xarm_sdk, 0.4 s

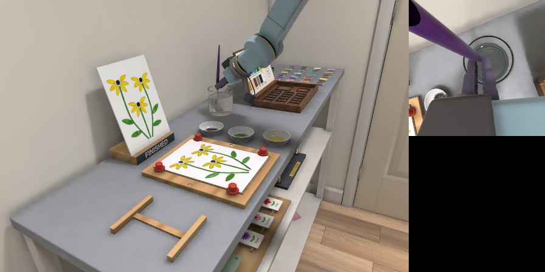R 728 -117 96, 76 -14 -63, -17 -99 1, 7. Camera 304 664 355, 48 -76 -44, -86 -51 -5
arm.set_servo_cartesian([727.6, -117.4, 96.3, 179.2, -50.8, -9.2])
arm.set_gripper_position(84)

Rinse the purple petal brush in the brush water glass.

arm.set_servo_cartesian([722.3, -140.3, 96.7, 179.3, -50.8, -9.4])
arm.set_gripper_position(1)
